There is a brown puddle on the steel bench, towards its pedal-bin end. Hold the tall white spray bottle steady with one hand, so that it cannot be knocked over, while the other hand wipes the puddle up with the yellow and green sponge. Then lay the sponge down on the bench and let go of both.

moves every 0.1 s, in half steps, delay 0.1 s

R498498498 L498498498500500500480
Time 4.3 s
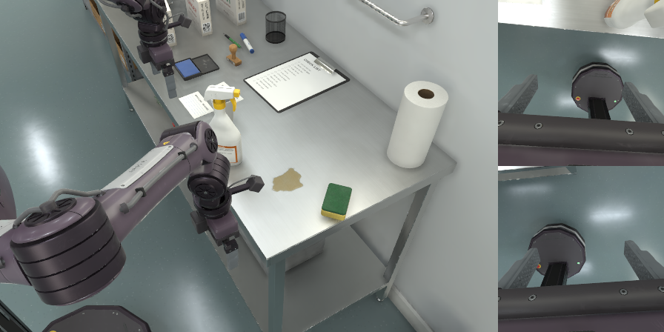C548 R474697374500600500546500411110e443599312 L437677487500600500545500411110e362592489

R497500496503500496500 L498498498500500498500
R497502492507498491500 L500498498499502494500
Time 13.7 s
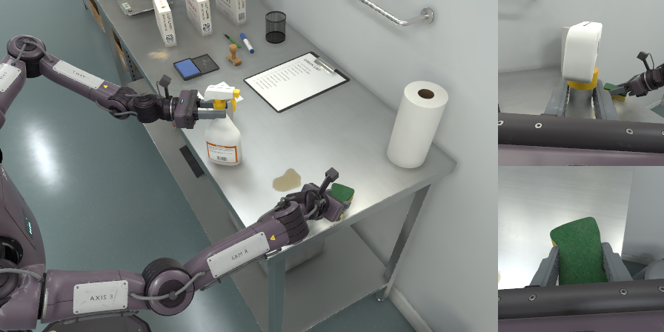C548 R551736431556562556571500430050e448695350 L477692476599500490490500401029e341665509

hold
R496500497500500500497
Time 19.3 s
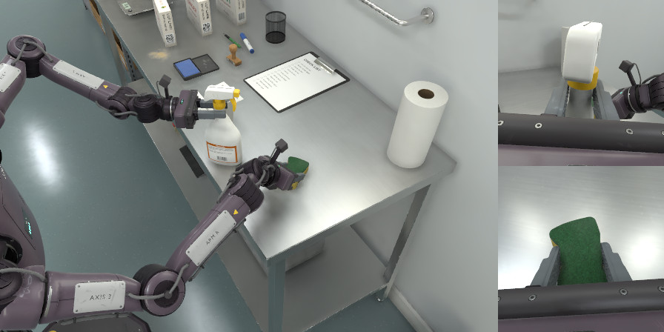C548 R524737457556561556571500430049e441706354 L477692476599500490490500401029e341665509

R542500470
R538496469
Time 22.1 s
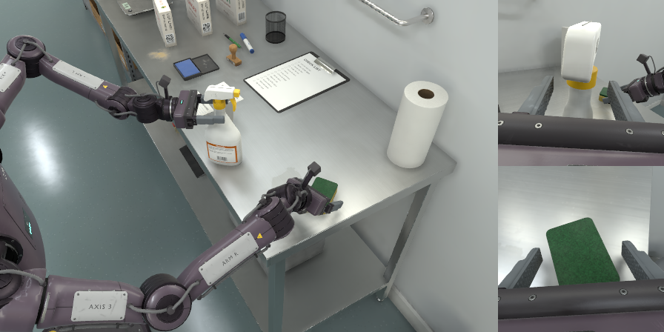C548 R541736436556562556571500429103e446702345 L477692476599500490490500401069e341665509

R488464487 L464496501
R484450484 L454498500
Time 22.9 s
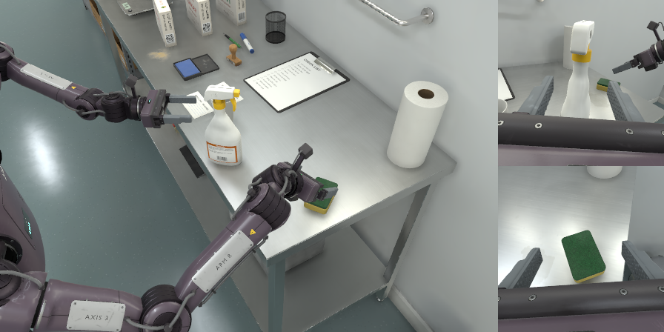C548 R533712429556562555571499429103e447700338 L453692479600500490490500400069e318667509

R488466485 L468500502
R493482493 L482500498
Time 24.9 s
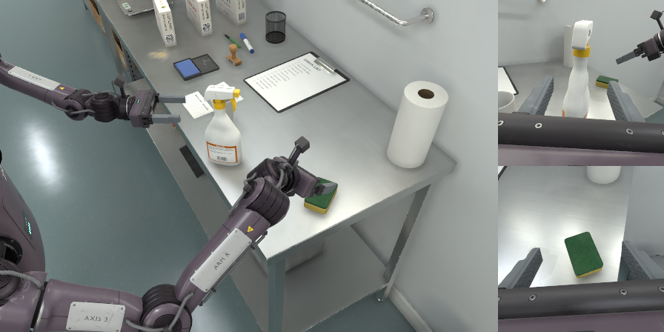C548 R531705427556562555571500429103e448699337 L448692479599500490490500401069e309669508

done
